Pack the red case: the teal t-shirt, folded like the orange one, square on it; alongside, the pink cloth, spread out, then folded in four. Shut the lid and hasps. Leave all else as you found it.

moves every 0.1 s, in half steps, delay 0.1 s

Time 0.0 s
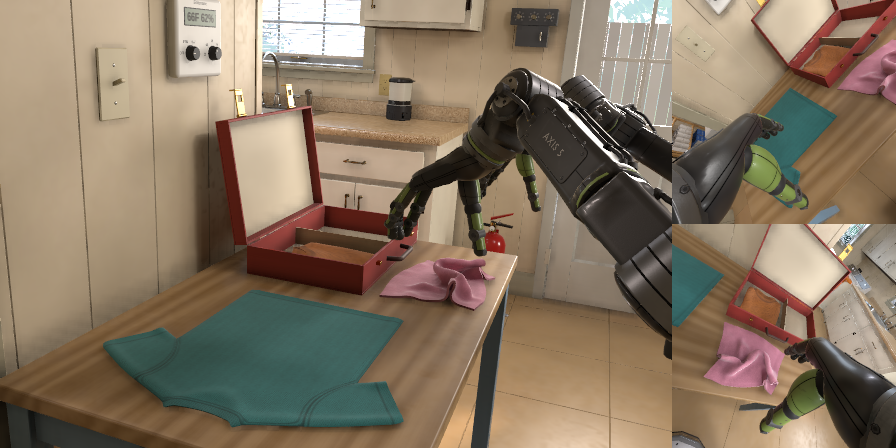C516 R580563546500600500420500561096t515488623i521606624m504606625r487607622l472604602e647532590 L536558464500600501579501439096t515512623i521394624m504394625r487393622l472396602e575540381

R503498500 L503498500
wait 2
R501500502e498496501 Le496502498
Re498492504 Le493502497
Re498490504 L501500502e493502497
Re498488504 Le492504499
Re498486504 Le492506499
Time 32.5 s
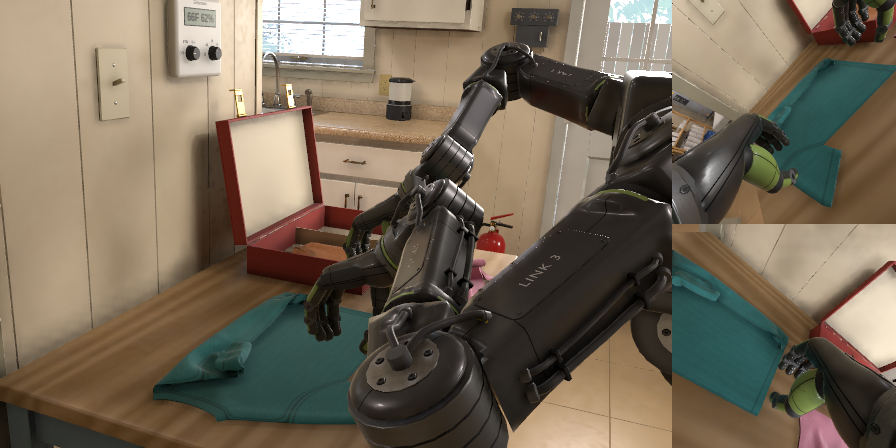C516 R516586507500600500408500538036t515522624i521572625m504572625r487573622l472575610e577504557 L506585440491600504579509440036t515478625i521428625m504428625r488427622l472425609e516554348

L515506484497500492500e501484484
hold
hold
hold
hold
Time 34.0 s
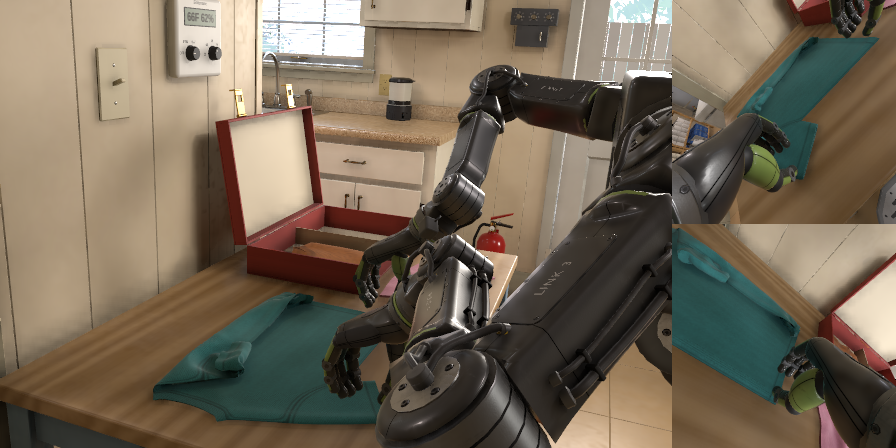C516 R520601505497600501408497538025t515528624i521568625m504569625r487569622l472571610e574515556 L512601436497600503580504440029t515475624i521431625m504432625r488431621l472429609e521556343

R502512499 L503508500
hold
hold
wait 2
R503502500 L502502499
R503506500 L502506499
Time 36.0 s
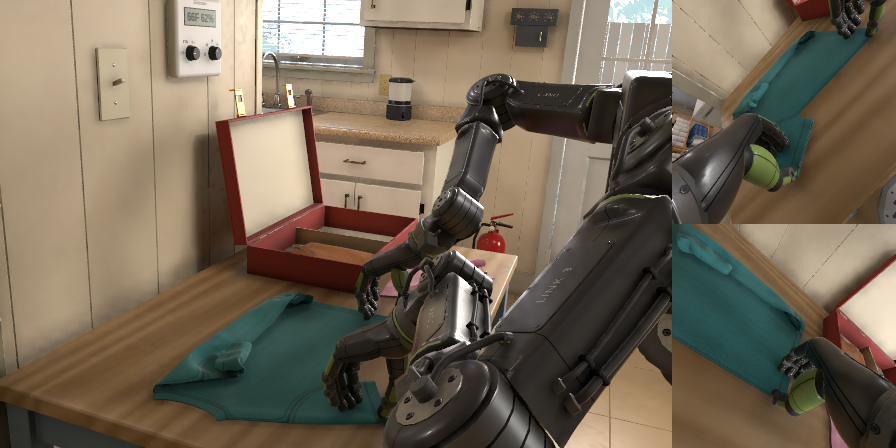C516 R520606505497600501408497538028t515525624i521568626m504568626r487569622l472571610e573519555 L512605436497600502580504440028t515475624i521431625m504432625r488431621l472429609e522558343

R503504500 L503504500
R503506500 L502506499
R502506499
L502504499i500501500
R503506500
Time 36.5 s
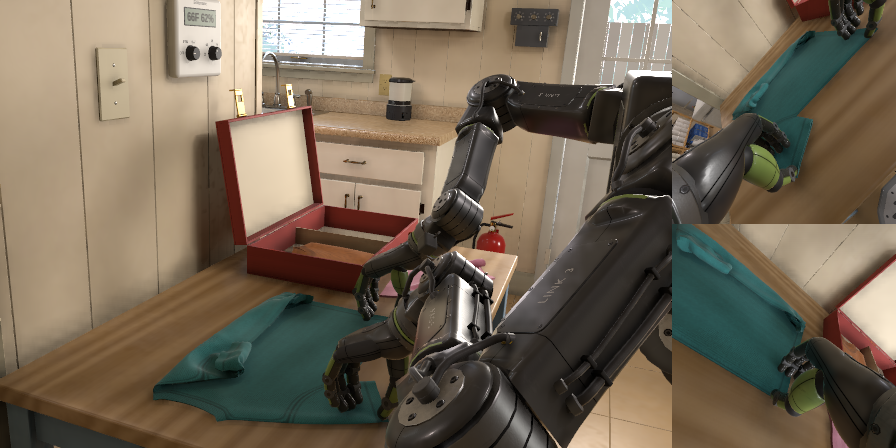C516 R520606505497600501408496538028t515526624i521568626m504568625r487569622l472571610e573519555 L512606436497600502580504440028t515474624i521431625m504432625r488431621l472429609e522558343

Rt500500501i500498500m500499500r500499500l500498500 Lm500501500r500501500l500501500
R501504502t500502500r500494500l500493500 L500504500t500498500i500502500r500506500l500506500
Rt501508498i500495498m500497499r500493500 L500504503t501492498i500504499m500502499
R500504503t501514497i500492498m500496499l500495500 Lt501487497i500507498m500503499
R497504502t501513497m500496499 L498504501t501487497i500507498m500503499l500502500
Rr500499500 L498502501r500501500
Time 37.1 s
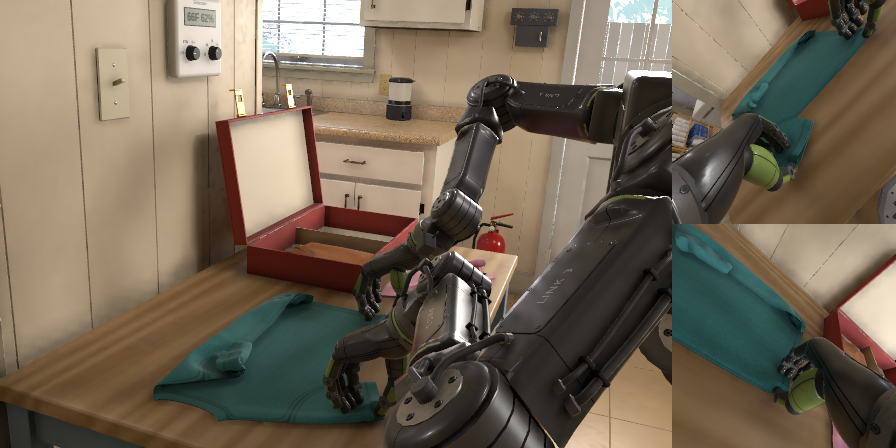C516 R520606505497600501408497538017t516532623i521563624m504565624r487562622l472564610e573519555 L512606437497600502580504440019t516468622i521435624m504434624r488437621l472435609e522558344

R500502500t500504499i500497500m500498500r500498500l501498500 L498502501i500503500m500502500r500502500l500502500
R500504500t500503499i500497499m500498500r500497500l501497500 L498502501t500498500i500503500m500502500l500502500
R500504500i500497499 L498504501t500498500m500502500r500502500l500502500
R500504500t500503500i500497500m500498501r500498500 L498504501t500497500i500503500m500502501r500502500l500502500
R498504501l500499500 L498504501r500502500l500502500
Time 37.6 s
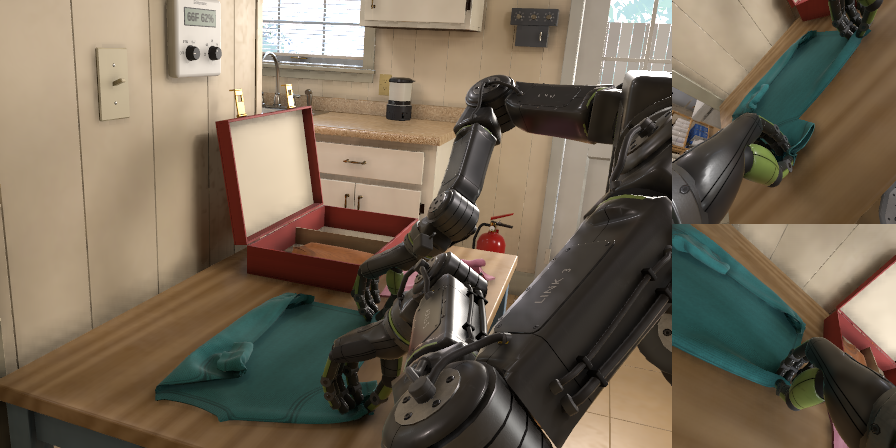C516 R519607506496600502408496538003t516541621i521558623m504561623r487559622l473561610e573520555 L511606437497600503580504440005t516460621i521441623m504438623r488439621l472437609e522558344

R498504501i500498500r500498500l500498500 L498504501t500497499i500502500m500502500r500503500l500503500
Rt500505498i500497499m500499500r500497500l500497500 L498504501t500496499i500502500m500502500r500503500l500503500
R498504501m500498500 L498504501i500502500
L498504501
R498504501t500505499 Lt501495499i500502500m500501501r500502500l500501500
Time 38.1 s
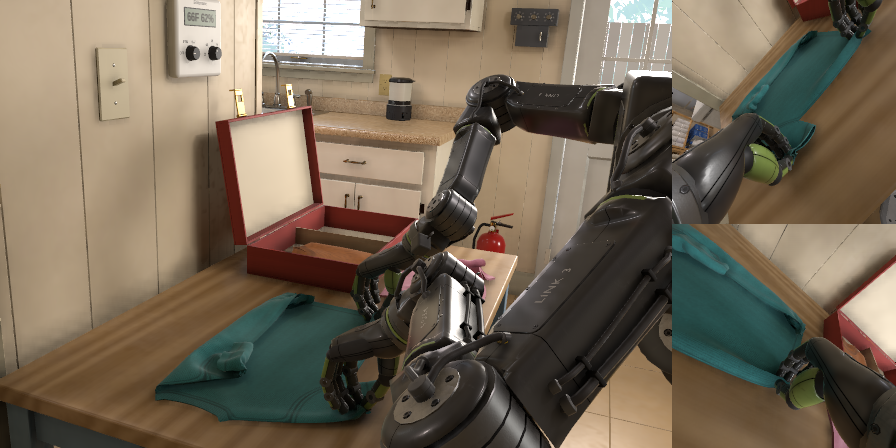C516 R518607506496600502408496538001t516541621i521556623m504558623r487556622l473558610e572520555 L510606438497600503580504440001t516459621i521444623m504442623r488443621l472441609e522558345

Ll500502500
R501504502i500497500r500499500l500499500 Lt501494498i500503499m500501500
Rt501506498 Lm500502500r500501500l500502500
Ri500496499r500499500 Lt500494498r500501500
Rm500499500r500499500l500499500 L501504502
Rt500507498
Li499504499
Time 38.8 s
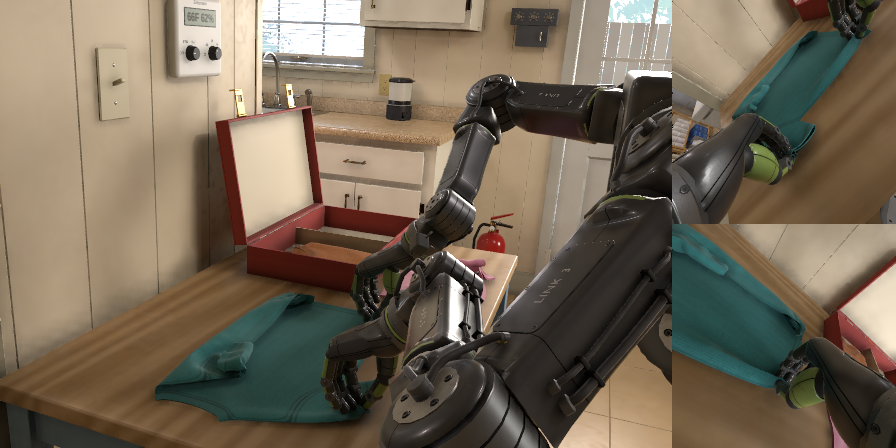C516 R517607506496600501408496538000t516541622i521555624m504556623r488554622l473556610e572519555 L510606438497600502580504440000t516459622i521444624m504445624r488446621l472444609e522558345

Ri499496499 Lt501493498
Rr500499500l500499500 Lr500501500
Ll500501500
R501502502499500496500t501507497m500499500 L497498500498498497500i500505499m500501500
R500498503497500492500i500495498 L496488501494498492500
R500494503495500489500 L495478504493498490500r500501500
R500490503495500489500i500495499 L495472504490498490500t501492497i500506498l500501500
R498486501496500488500 L492470503490498490500m500502499
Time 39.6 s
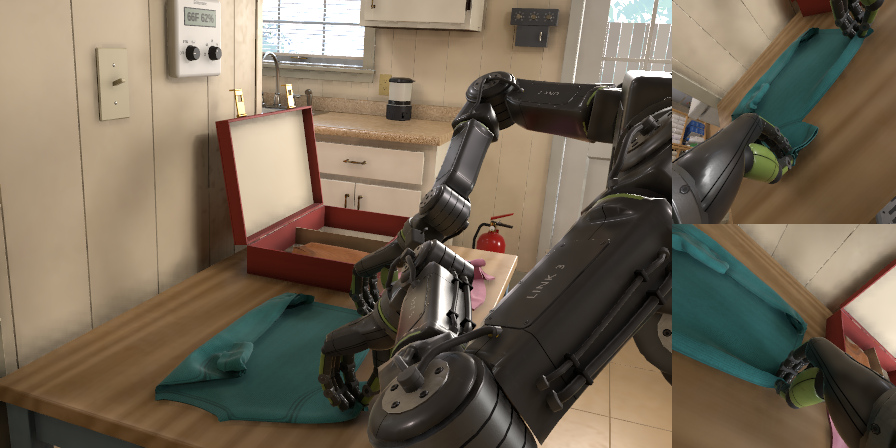C516 R517606506502600499407502538000t516541622i521555624m504555624r488553622l473555610e573518555 L509604438502600499580498440000t515458622i521444625m504445624r488447621l472445609e519557347

R498486501495498486500 L494472505492498489500
R496488501495498486500t501507498m500499500 L491472504492496489500
R497490502495500486500r500499500l500499500 L486470505491496487500m500501500
R494490502494500485500t501508498i500494498 L483470507491496487500
R494490502494500485500m500498500 L481472508491494487500
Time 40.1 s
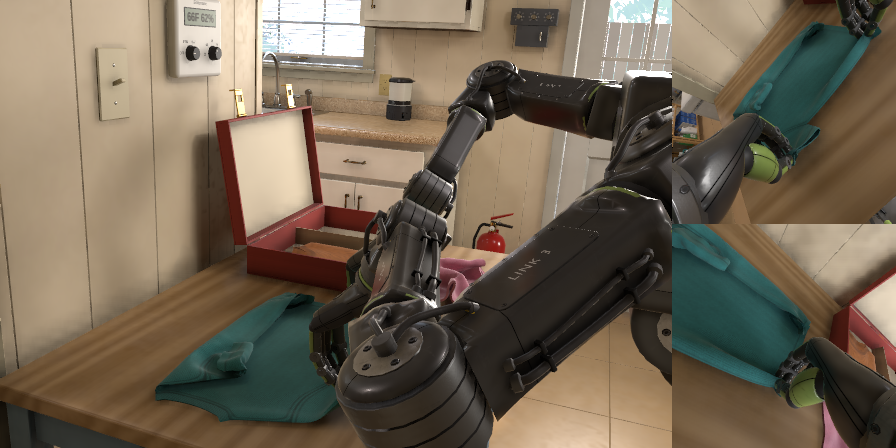C516 R516603507514599495408515537000t516541622i521556625m504555624r488553622l472555610e572512554 L507596439513599491581484443000t515458622i521444625m504445624r488448621l472446609e514554353

R494490502494500485500r500499500e500500500 L480474510492494486500
R495492504494500485500t500508497l500499500e501508502 L477474509492494486500r500501500e478482528
R496494505494500485500i499492497m500498499r500499500 L477476509491494487500
R491492504494500485500t500509497 L473478510491492487500
R491494504493500483500 L471482511492490486500
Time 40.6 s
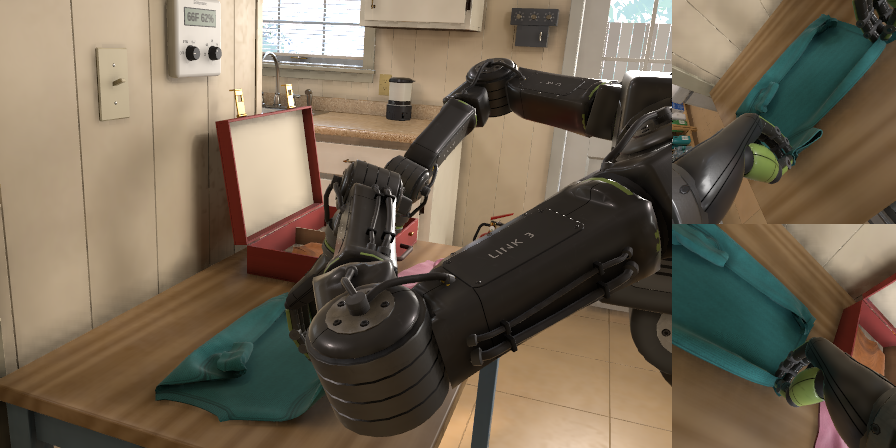C516 R515601507529595489412531536000t516542623i521556625m504555624r488551622l472553610e571511554 L501589441526595484581469450000t515458622i521444625m504445624r488448621l472446609e508550361

R491492504493500483500 L469482512492490486500
R491492504493500483500l500499500 L465482513492490486500
R489494505493500483500 L463484514492488486500
R489496505494500482500 L462488515492488486500
R489496505494500482500 L461490514492488486500
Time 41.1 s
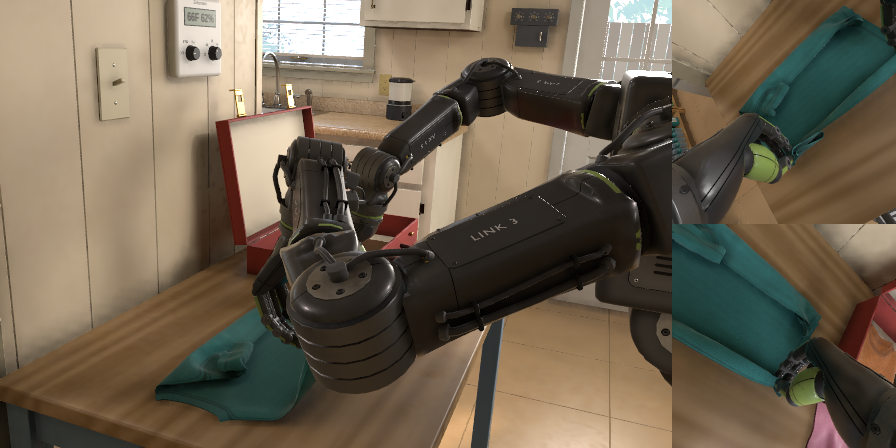C516 R512600508544588482418547533000t516542623i521556625m504554624r488551622l472552610e568512551 L492585445542589480580454461000t515458622i521444625m504445624r488449621l472446609e504547370

R486496505494500485500 L462494513493488487500
R487498507494500485500 L464498511496488491500
R489500505494500485500 L464504511497488492500
R489502505494500485500 L464508511496488491500
R486502505495500486500r500499500 L465510510496488491500
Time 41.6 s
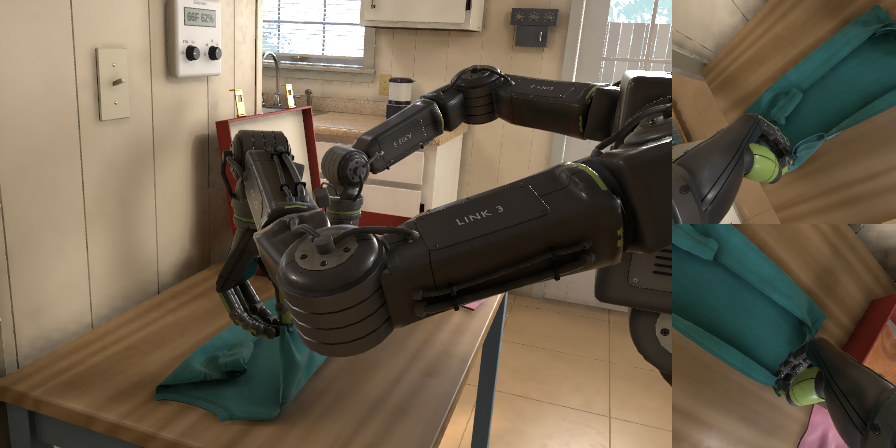C516 R509599510557579477427562529000t516542623i521556625m504554624r488551622l472552610e563515547 L482584449554582481577442473000t515458622i521444625m504445624r488449621l472446609e501545380

R486502505495500486500 L467512509497490492500
R489502505495500486500 L470514509498490494500
R491502504496500488500 L473514507499490496500
R491502504496500491500 L476514505499492496500
R491502504497500492500 L479514505499492498500
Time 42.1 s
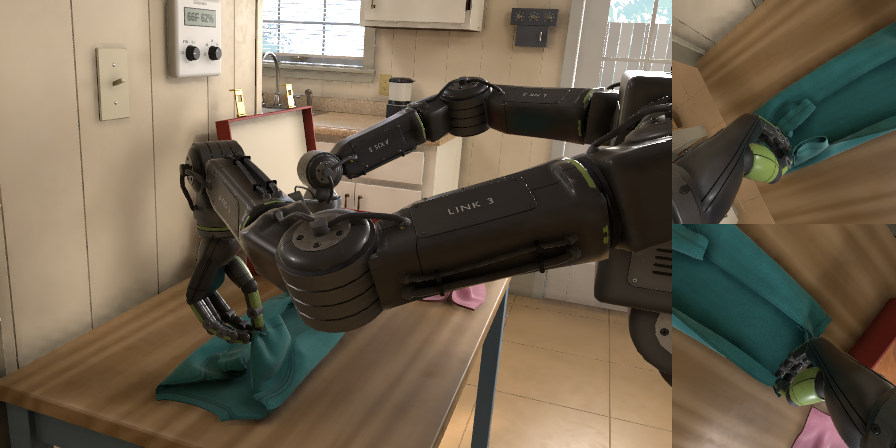C516 R505600511567569473436572526000t516542623i521556625m504554624r488550622l472552610e557520542 L473588452563576484574435482000t515458622i521444625m504445624r488449621l472446609e500544389

R492504503497500492500 L480514507500492500500
R494504502498500494500 L482516506500494500500
R495504504498500494500 L482518503499494498500
R495504504498500494500 L485516503499494498500
R497502502 L491510501
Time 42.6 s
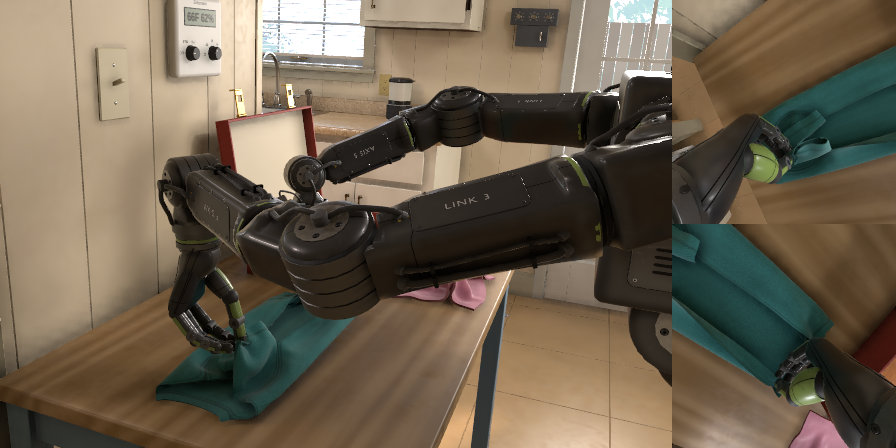C516 R503601512572563471441578524000t516542623i521556625m504554624r488550622l472552610e554524537 L467593454566574488573433487000t515458622i521444625m504445624r488449621l472446609e501543395

R500500500499500498500 L498504501
hold
hold
hold
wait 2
R500496500 L499498498502498499500
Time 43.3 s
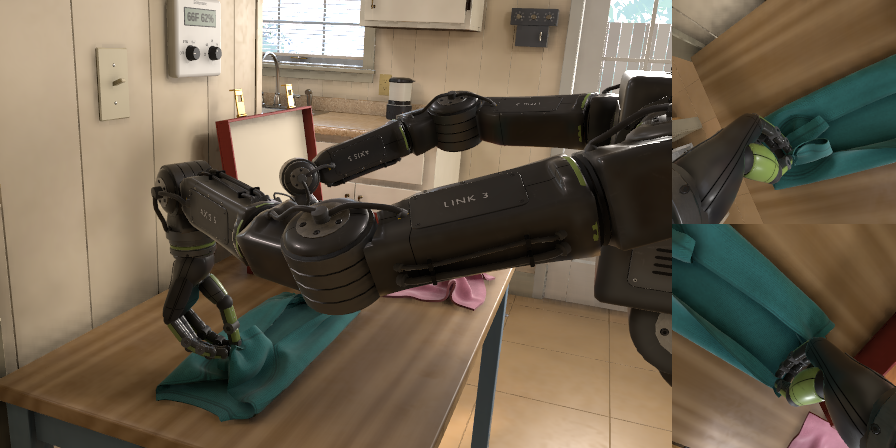C516 R502602512573561470443579523000t516542623i521556625m504554624r488550622l472552610e552526535 L465595454566574489573433489000t515458622i521444625m504445624r488449621l472446609e501543397

R497496500500500497500 L496500501
R496496501499500496500 L492502503501498502500
R494496502 L490504503501498504500
R492496503499500498500 L490504503
R494498502 L491504501501498502500
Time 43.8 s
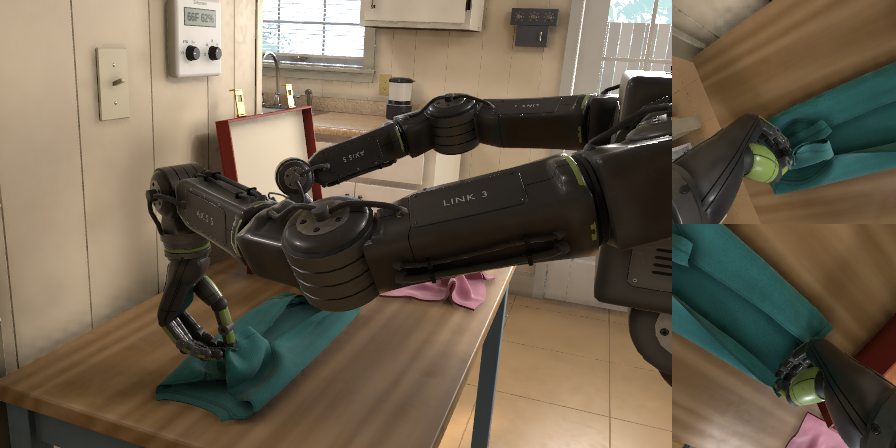C516 R501601513574560470445580523000t516542623i521556625m504554624r488550622l472552610e551527532 L463596455566575491574434489000t515458622i521444625m504445624r488449621l472446609e501543398

R497500502 L491504501502498503500
R495500504 L491504501501498504500
R496500501 L493504500500498503500
R497502502 L493504500
hold
